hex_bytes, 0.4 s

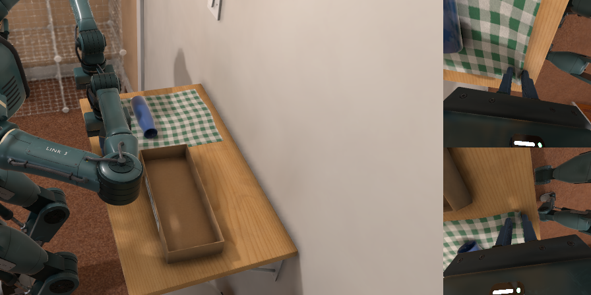R -209 865 902, 0 100 0, -94 0 -35, 21. L -281 865 1096, 0 100 0, -94 0 -34, 19. Base. Camera 879, 7 67 74, 99 -11 0

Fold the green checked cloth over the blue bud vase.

800800800800800800FFF800800800800800800FF6800800800
